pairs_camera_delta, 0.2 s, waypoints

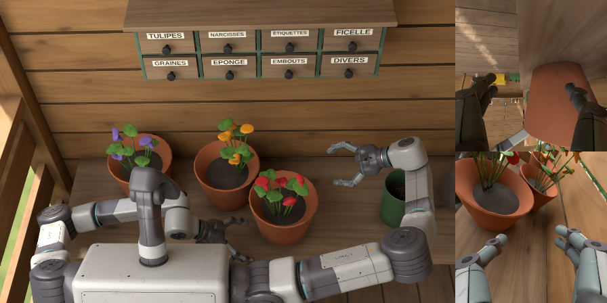R 325 44 1798, -77 17 62, -12 -98 12, 78, tips 0 -48 145, 12 47 147, -12 47 147. L 56 272 1814, 83 28 48, -7 -81 58, 113, tips 0 65 146, 12 -64 147, -12 -64 147. Camera 2260, -5 -62 -78

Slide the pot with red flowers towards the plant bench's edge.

R: position x=+0 y=+0 z=+0 grip=+1 thumb thumb_x=+0 thumb_y=+0 thumb_z=+0 index index_x=+0 index_y=+0 index_z=+0 middle middle_x=+0 middle_y=+0 middle_z=+0 | L: position x=+12 y=-19 z=+26 rotation rx=-4.6 ry=-3.5 rz=-7.2 grip=+2 thumb thumb_x=+0 thumb_y=+2 thumb_z=+0 index index_x=+0 index_y=-2 index_z=+0 middle middle_x=+0 middle_y=-2 middle_z=+0
